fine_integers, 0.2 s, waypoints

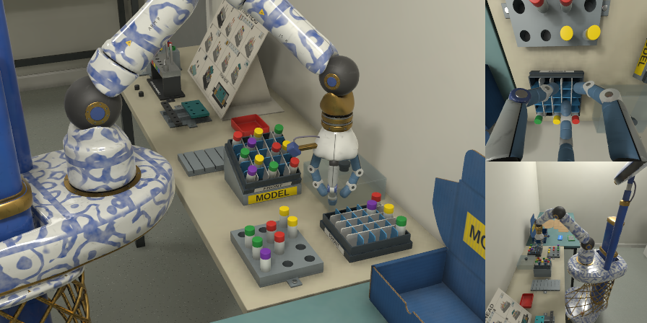R 404 -335 108, 0 -1 -100, 74 67 -1, 29, tips 0 -22 147, 20 11 147, -20 11 147. Base. Camera -450 -1193 818, 52 71 -47, 80 -60 -2
40446,-33528,10753,-12753,-28709,99,2859,0,-2197,14664,1953,1106,14682,-1953,1114,14651,0,0,0

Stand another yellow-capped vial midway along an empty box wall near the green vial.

35450,-31889,10731,-12328,-28762,71,2853,0,-2206,14663,1995,1128,14682,-1966,1110,14646,-1,-11,0
